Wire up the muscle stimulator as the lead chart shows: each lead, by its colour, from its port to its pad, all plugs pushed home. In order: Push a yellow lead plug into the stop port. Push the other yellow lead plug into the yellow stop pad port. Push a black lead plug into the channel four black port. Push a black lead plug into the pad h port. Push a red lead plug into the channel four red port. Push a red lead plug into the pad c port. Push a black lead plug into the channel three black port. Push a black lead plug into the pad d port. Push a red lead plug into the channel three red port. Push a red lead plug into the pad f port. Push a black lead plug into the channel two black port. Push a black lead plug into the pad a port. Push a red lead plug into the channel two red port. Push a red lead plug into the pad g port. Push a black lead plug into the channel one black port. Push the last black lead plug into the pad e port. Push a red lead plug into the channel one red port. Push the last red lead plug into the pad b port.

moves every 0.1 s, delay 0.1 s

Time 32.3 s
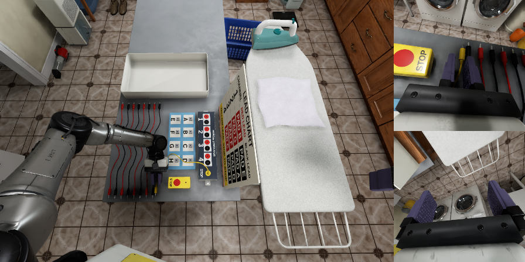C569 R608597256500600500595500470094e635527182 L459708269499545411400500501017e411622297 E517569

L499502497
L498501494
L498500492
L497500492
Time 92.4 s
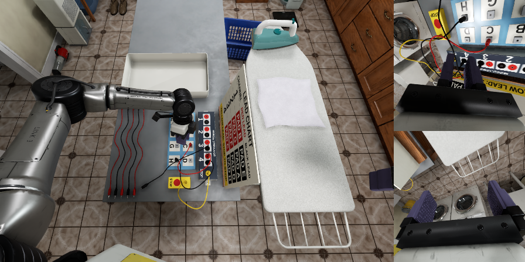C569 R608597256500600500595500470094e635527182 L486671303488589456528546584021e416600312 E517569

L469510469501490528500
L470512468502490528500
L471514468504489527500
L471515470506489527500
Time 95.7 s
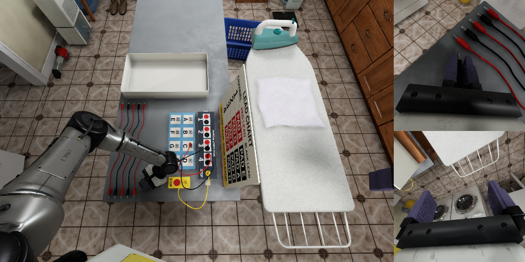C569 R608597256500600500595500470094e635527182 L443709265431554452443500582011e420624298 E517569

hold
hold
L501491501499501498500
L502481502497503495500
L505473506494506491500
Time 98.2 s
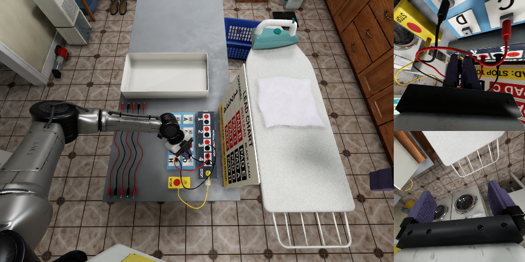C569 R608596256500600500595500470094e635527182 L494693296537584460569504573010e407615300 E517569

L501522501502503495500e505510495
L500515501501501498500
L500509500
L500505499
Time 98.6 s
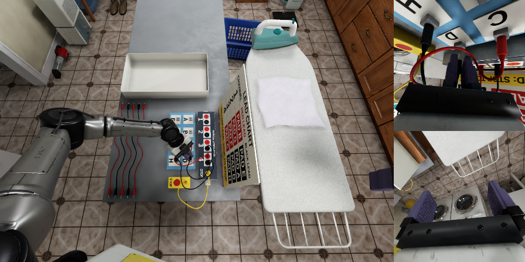C569 R608597256500600500595500470094e635527182 L495700296540583461571499571010e408619299 E517569

hold
hold
hold
hold
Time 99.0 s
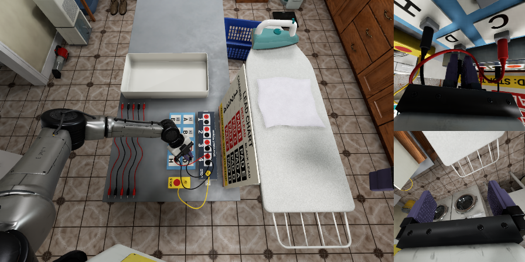C569 R608597256500600500595500470094e635527182 L495700296540583461571499571010e409619299 E517569

hold
hold
hold
hold
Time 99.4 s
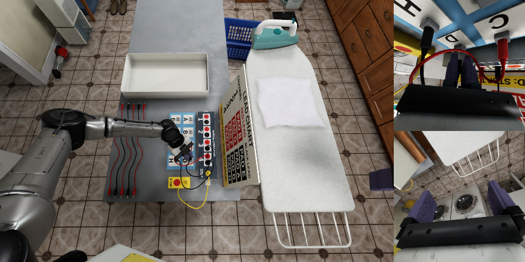C569 R608597256500600500595500470094e635527182 L495700296540583461571499571010e409619299 E517569

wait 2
L499501501
L499503501
L499504500
L500505500
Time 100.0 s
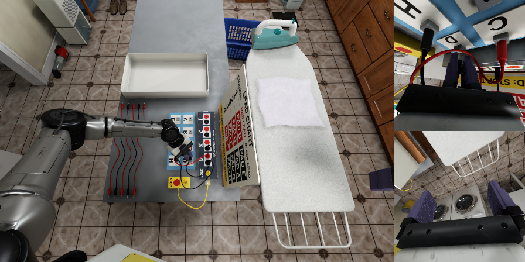C569 R608597256500600500595500470094e635527182 L494701297540583461571499571010e409619298 E517569

L500507500
L500508500
L500510500
L500512500
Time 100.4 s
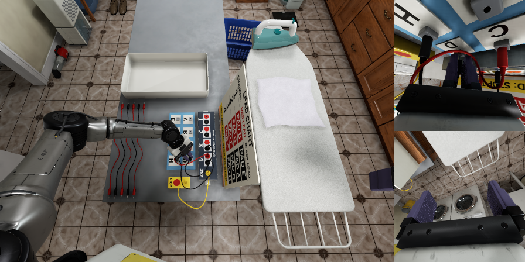C569 R608597256500600500595500470094e635527182 L494704297540583461571499571010e410621297 E517569

L500509500
hold
L500502500
L500499500
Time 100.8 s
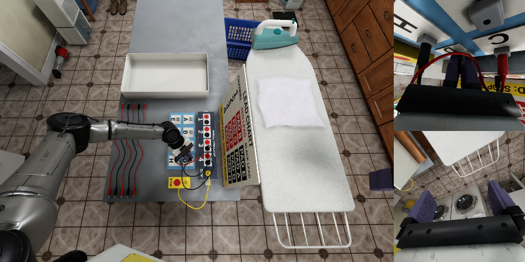C569 R608597256500600500595500470094e635527182 L495705296540583461571499571010e410622297 E517569

hold
hold
L500499500500500500515
L500499500500500500510
hold
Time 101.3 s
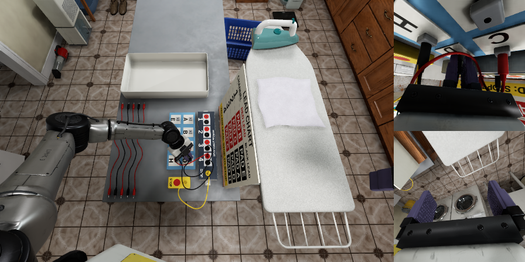C569 R608596256500600500595500470094e635527182 L495705296540583462570499571010e410621297 E517569

hold
hold
hold
L500498501
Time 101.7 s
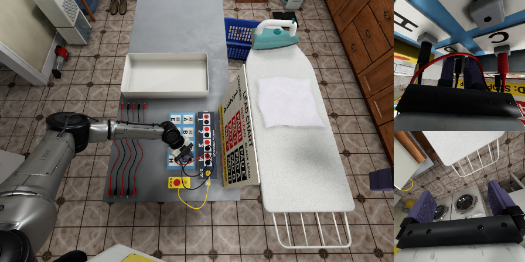C569 R608597256500600500595500470094e635527182 L494705296540583461570499571020e410621297 E517569

L497490503
L493480507
L489468511502501501500
L486459514505502502500e481470511
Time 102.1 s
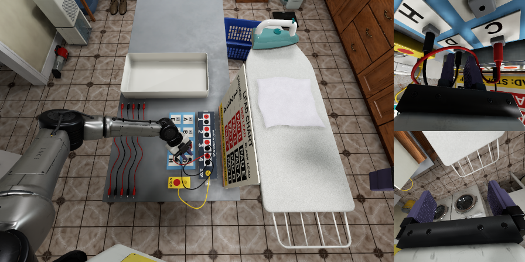C569 R608597256500600500595500470094e635527182 L492696299539584462571499571020e405616299 E517569

L482455519512504505500
L478455524518506508500
L473464528521508510500
L469474533522509510500
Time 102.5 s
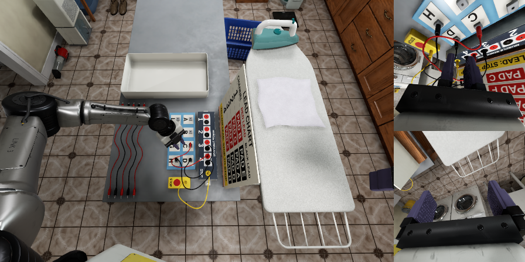C569 R608597256500600500595500470094e635527182 L482678310527595482577490563020e396600303 E517569

L466485535523509511500
L465494535524509511500
L466500534524508510500
L467504533524508511500
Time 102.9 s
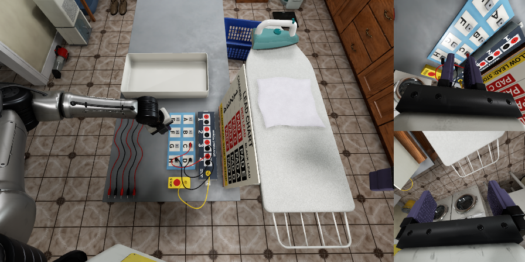C569 R608597256500600500595500470094e635527182 L467674325512598515587483547020e389594302 E517569

L468506532524509511500
L468508532524509511500
L469511531524509511500
L469513530524509510500e495507493
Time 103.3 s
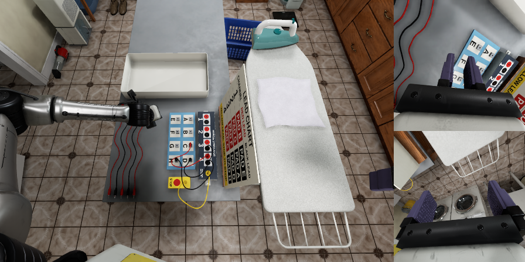C569 R608597256500600500595500470094e635527182 L453677339501588548595484528020e385594299 E517569

L470516530524508510500e497511493
L470520531524508510500e500516493
L473526530523509510500
L475530529522508510500
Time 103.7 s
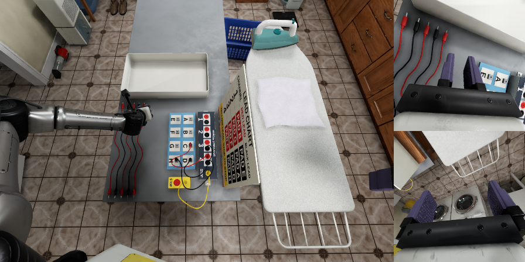C569 R608597256500600500595500470094e635527182 L440685353497564576599492511020e385601296 E517569

L480532524519506508500
L486531517515505506500
L492528510508504504500
L496523506
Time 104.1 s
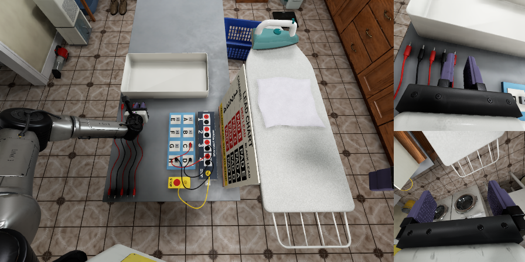C569 R608597256500600500595500470094e635527182 L434698362499546589600500502020e392612294 E517569

L498516503
L499510500
L500506499500500500500
hold
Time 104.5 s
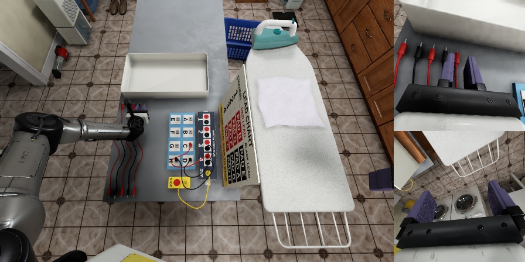C569 R608597256500600500595500470094e635527182 L433703362499546589600500501020e395616294 E517569

hold
hold
L499505511500500500497
L498510521
L499512517
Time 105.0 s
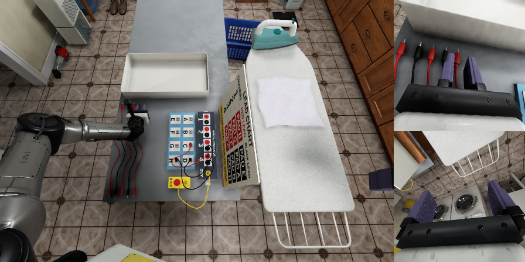C569 R608597256500600500595500470094e635527182 L433704366499545589600500501020e398618294 E517569

L499512507
L500509501
L500505500e505501502
hold
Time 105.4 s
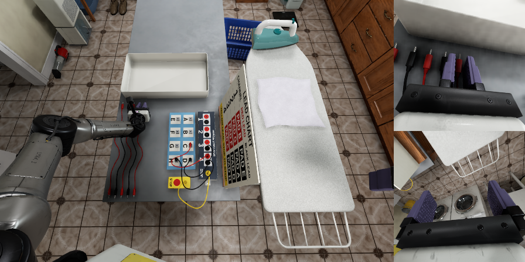C569 R608597256500600500595500470094e635527182 L433709369499546589600500501017e402620295 E517569

hold
hold
L500500501500500500483
hold
hold
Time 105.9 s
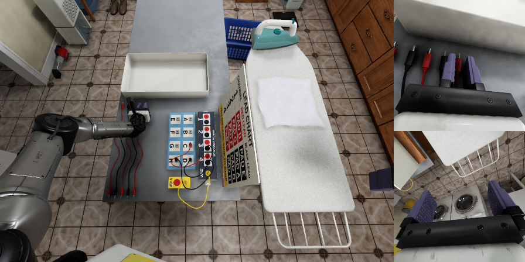C569 R608597256500600500595500470094e635527182 L433709369499546589600500501017e402620295 E517569

hold
hold
hold
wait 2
L501491499499500500500
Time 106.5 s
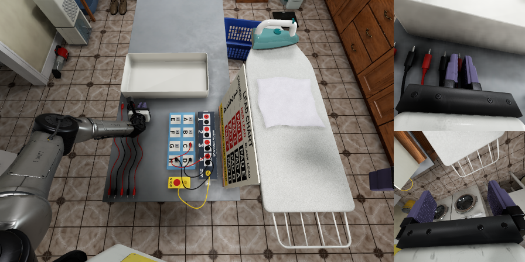C569 R608597256500600500595500470094e635527182 L433709369499546589600500501010e402620295 E517569

L504481497497499499500
L510471495493497497500
L518466490489495495500
L526464486485494493500
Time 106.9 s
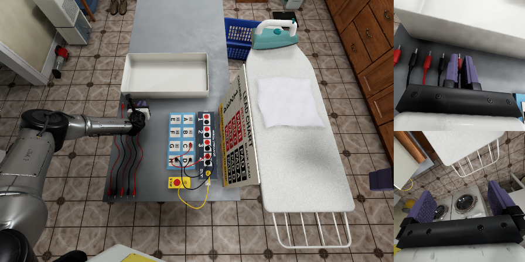C569 R608597256500600500595500470094e635527182 L436699367498552585600497505010e395610297 E517569

L532466482482493492500
L536468479481493492500e500473514
L539471478480492492500
L539476477479492492500
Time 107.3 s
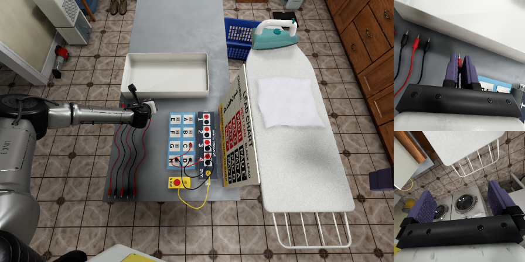C569 R608597256500600500595500470094e635527182 L450684359497573568598488517010e393598302 E517569

L541479475478492491500
L542482474478491490500
L543484474478491490500
L545488473477491491500
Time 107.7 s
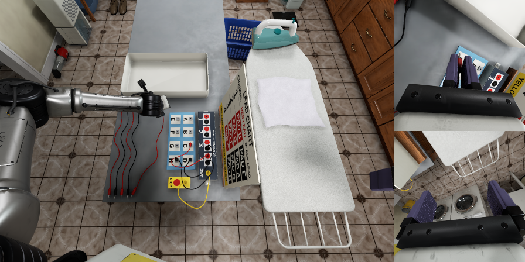C569 R608596256500600500595500470094e635527182 L468675348501591541592483535010e399594307 E517569

L546491472477491491500
L547493471478491490500e526503509
L547496470478491490500
L548500470478491491500
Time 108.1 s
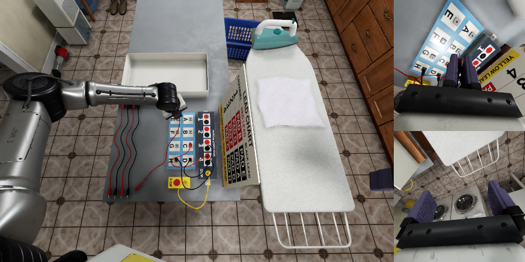C569 R608596256500600500595500470094e635526182 L488671335511599509584486552010e411596311 E517569

L548507469479492491500
L545518470480492491500
L539529474481492492500
L527536481485493493500
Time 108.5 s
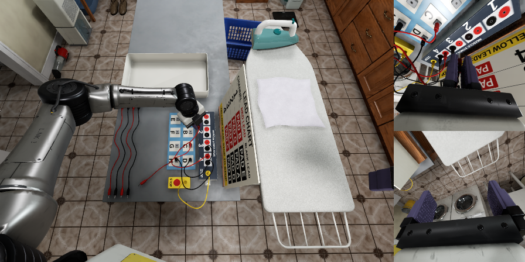C569 R608597256500600500595500470094e635527182 L508677322525595480575494566010e424608310 E517569

L515537489489495494500
L506532495493497497500e512519491
L502523499497498499500
L501515501
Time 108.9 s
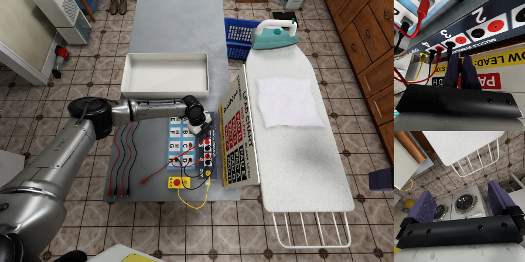C569 R608597256500600500595500470094e635527182 L515691317533589467570500571010e430617305 E517569

L499509500500500500500
L499504500
hold
hold
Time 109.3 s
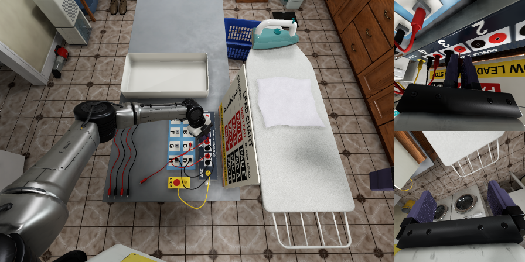C569 R608596256500600500595500470094e635527182 L514695317533588467570500571010e431618305 E517569

L500502500
L499504501
L499505500
L500505500
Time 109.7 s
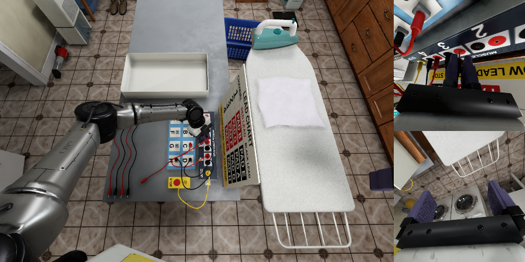C569 R608596256500600500595500470094e635527182 L514696317533588467570500571010e431619304 E517569

L501506500
L500508500
L500510500
L500512500
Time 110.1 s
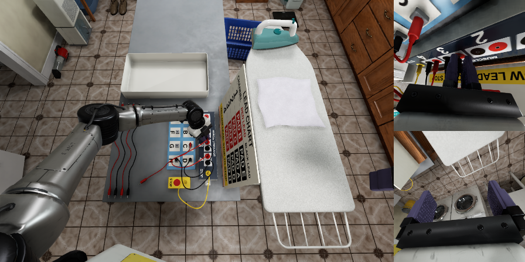C569 R608597256500600500595500470094e635527182 L514699317533588466570500571010e433621303 E517569

L500510500
hold
L499502500
L500500500
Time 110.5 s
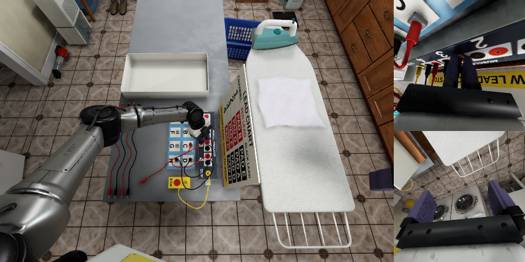C569 R608597256500600500595500470094e635527182 L514700317533588466571500571010e433621303 E517569

L500499500
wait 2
L500499500500500500515
L500499500500500500511
hold
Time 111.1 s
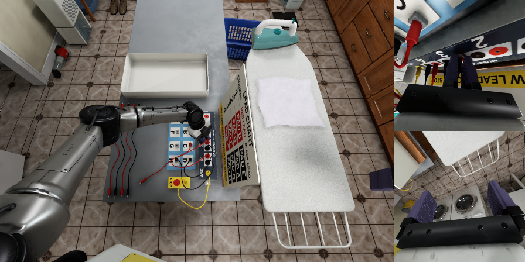C569 R608596256500600500595500470094e635527182 L514700317533589467570500571010e433621303 E517569

hold
hold
hold
L498495502
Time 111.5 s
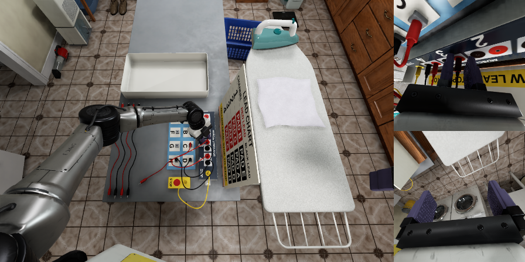C569 R608596256500600500595500470094e635527182 L514699317533588467570500571021e433621303 E517569

L495485505
L490472508499499501500e486483510
L486461510498498504500e483475513
L482456510495494510500e484471514
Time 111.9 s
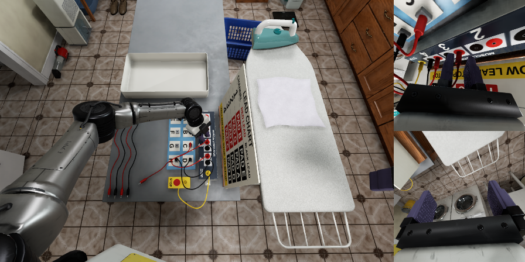C569 R608596256500600500595500470094e635527182 L511691320532589467569502572021e427614307 E517569

L477454507492490517500
L471460499491488522500
L464471487492488525500
L461485476493488526500
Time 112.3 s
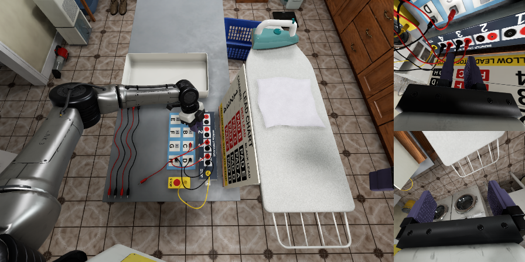C569 R608597256500600500595500470094e635527182 L500672321513591461554526580021e421602312 E517569

L462496471494488527500
L464503468496489528500e494493501
L466507468498489528500e498496501
L467510468499489528500e500500500
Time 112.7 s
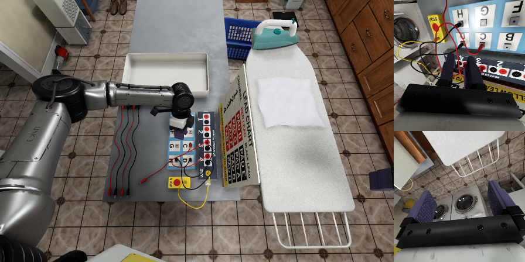C569 R608597256500600500595500470094e635527182 L484671308484588455523547585021e417599312 E517569

L468511468501489528500
L470512468503489528500
L470514468505489527500
L470517469506489527500
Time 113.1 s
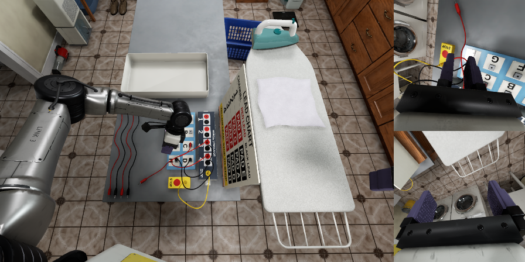C569 R608597256500600500595500470094e635527182 L470676295457577453488547588021e417602311 E517569

L470519471508489526500
L470522472510488525500
L470527474511487524500
L473530478511488521500e504519491
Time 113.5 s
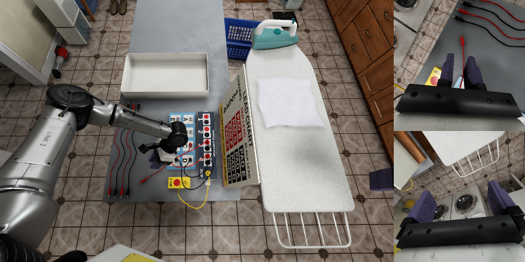C569 R608597256500600500595500470094e635527182 L456685282438563453457524587021e418610307 E517569

L479531482510490517500
L485529488507492511500
L491525493504496505500
L495519497502499502500
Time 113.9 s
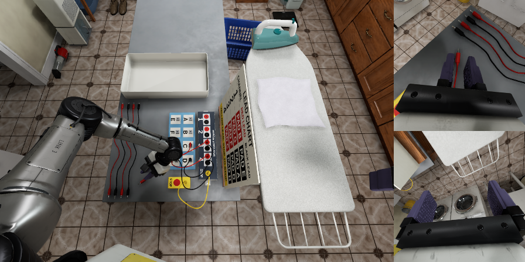C569 R608597256500600500595500470094e635527182 L447698275432554451442501582021e420617303 E517569

L498512499
L499507500
hold
hold
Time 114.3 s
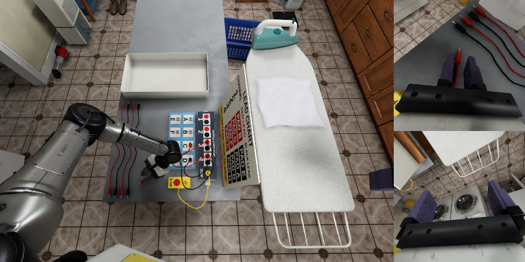C569 R608597256500600500595500470094e635527182 L446703274431554451442500581021e421620302 E517569

hold
L491505494
L483510489
L486512490
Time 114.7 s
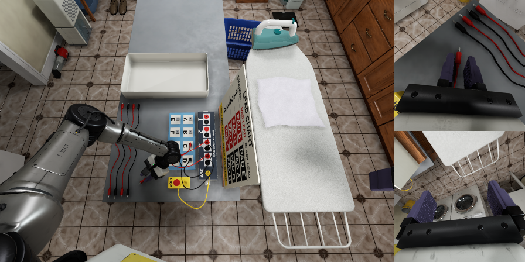C569 R608597256500600500595500470094e635527182 L444704273432554451442500582021e419621301 E517569

L494511496
L499508499
L500505500
hold
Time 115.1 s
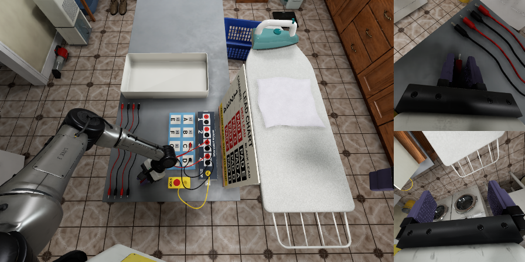C569 R608597256500600500595500470094e635527182 L441709271432554451442500582021e419623299 E517569

hold
L500500500500500500479
hold
hold
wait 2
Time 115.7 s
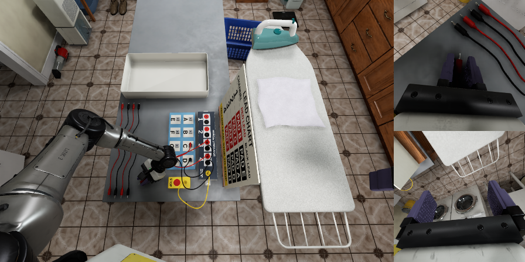C569 R608597256500600500595500470094e635527182 L441709271431554451442500582014e419623299 E517569

hold
hold
hold
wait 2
L501490502499501498500
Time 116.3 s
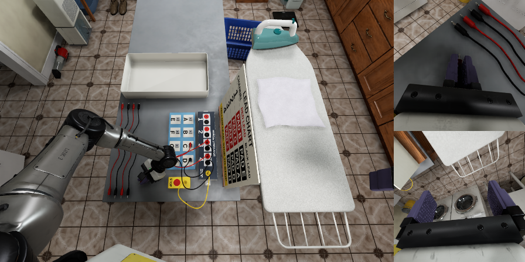C569 R608597256500600500595500470094e635527182 L441709271431554451442500582010e419623299 E517569

L502478504497503494500e490483509
L504469511495505489500e484475512
L507465516493507484500e480471512
L511463522491509478500
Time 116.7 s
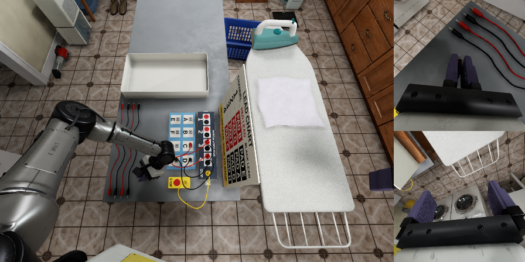C569 R608597256500600500595500470094e635527182 L443697275437562452450515585010e412613304 E517569

L514464527491510475500
L516467530493509474500
L517471532494508473500
L519476533496508472500
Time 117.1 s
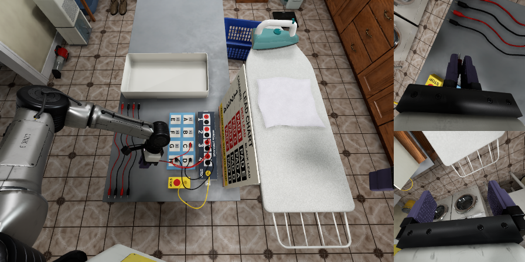C569 R608597256500600500595500470094e635527182 L450682288459577452474541588010e402600306 E517569

L520481535498507471500
L522486537500507471500e487487498
L523490539502507472500
L525495539504508472500
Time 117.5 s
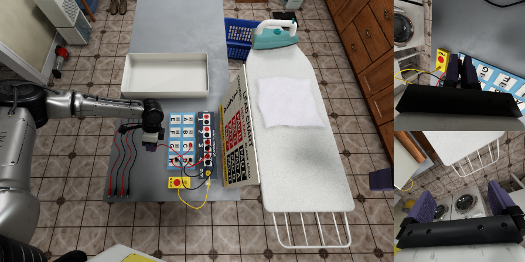C569 R608597256500600500595500470094e635527182 L460675304490588454504546589010e396595305 E517569

L525500539505508472500
L525506540507507473500
L525512540509508473500
L523524534510509475500e510520497
